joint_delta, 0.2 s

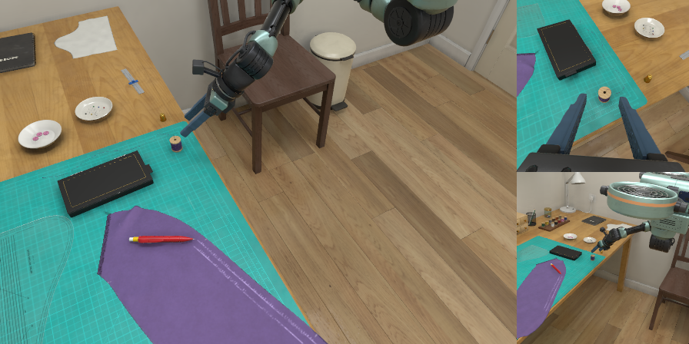R joints 87 91 -109 125 34 -63 -93, 490 -216 97, 60 -32 -73, -50 -87 -3, 51. Torso joints 499. Camera 663 477 732, -30 -57 -76, -88 47 0

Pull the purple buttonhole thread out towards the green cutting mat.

R497477467471434529494500
